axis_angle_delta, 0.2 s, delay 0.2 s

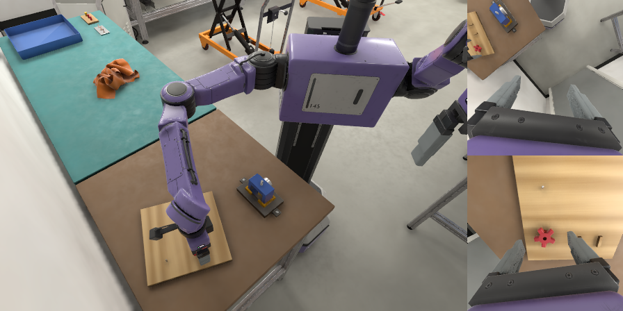R 569 -385 63, 0 0 -100, -85 -53 0, 86. L 530 63 460, 0 0 -100, 0 100 0, 94. Base. Camera 825 -265 787, -63 -6 -78, -10 100 1

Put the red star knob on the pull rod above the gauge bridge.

right position: 0.0 0.1 -0.2; rotation: -0.34 -0.77 -0.54 0.3
left position: 0.0 0.0 0.0
base: 0.0 0.0 0.0
